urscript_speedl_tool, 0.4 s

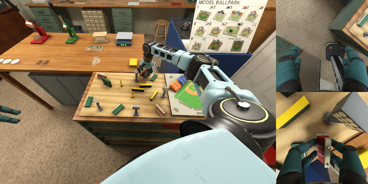R 48 535 580, -10 99 7, -82 -12 56, 22, tips 18 -18 130, 19 20 131, -19 20 131, -19 -19 131. L -479 332 112, 0 100 0, 85 0 53, 112, tips 19 66 131, 19 -66 131, -19 -66 131, -19 66 131. Base. Head -32 53. Camera 579, 0 80 60, 100 0 0

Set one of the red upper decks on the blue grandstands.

speedl(in_tool([-0.103, -0.140, -0.135, 0.00, -0.08, 0.56]), a=5) # right
rq_move(238) # right
set_thumb([0.000, 0.000, 0.000]) # right
set_index([0.000, 0.000, 0.000]) # right
set_middle([0.000, 0.000, 0.000]) # right
set_ring([0.000, 0.000, 0.000]) # right
speedl(in_tool([0.000, 0.000, 0.000, 0.00, 0.00, 0.00]), a=5) # left
rq_move(0) # left
set_thumb([0.000, 0.000, 0.000]) # left
set_index([0.000, 0.000, 0.000]) # left
set_middle([0.000, 0.000, 0.000]) # left
set_ring([0.000, 0.000, 0.000]) # left
set_base([0.000, 0.000, 0.000])
set_head([0.00, 0.00])
